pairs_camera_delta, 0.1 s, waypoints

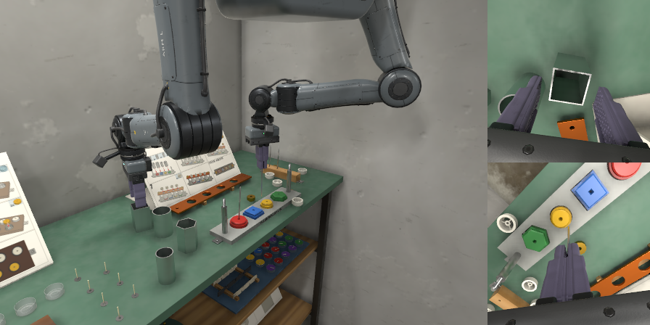R 58 5 1016, 1 94 35, -94 13 -32, 2. L -305 101 924, 0 94 35, -48 -31 82, 62. Base. Camera 521, 0 -94 -35

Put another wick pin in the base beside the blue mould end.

R: position x=-26 y=+24 z=-51 rotation rx=+0.4 ry=-1.1 rz=+0.4 grip=-2 | L: position x=+0 y=+0 z=+0 rotation rx=+0.0 ry=-0.8 rz=-0.5 | base forward=+0 left=+0 turn_left=+0.0
